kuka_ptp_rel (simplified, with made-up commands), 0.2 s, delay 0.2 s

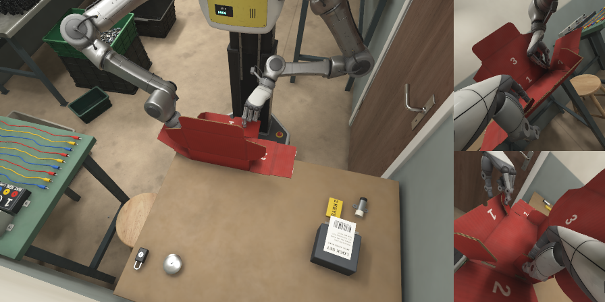R joints 64 52 -99 117 55 -25 9, 501 -67 897, 1 1 -100, 14 99 1, 0, tips 17 43 133, 18 56 135, 7 49 68, -11 47 60. L joints -5 40 -71 132 -45 -65 71, 338 98 895, 33 -9 -94, -91 25 -34, 36, tips 13 -15 134, 17 -87 135, 7 -47 81, -11 -43 71. Torso joints 842. Base. Camera 1036 279 1808, -49 -21 -84, -28 96 -7

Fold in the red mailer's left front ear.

R: PTP_REL {A1 -0.02, A2 0.07, A3 0.05, A4 0.13, A5 -0.11, A6 -0.07, A7 0.09}
L: PTP_REL {A1 1.78, A2 -0.73, A3 1.02, A4 1.32, A5 1.41, A6 -1.71, A7 -1.22}
L: GRIP(34.8)
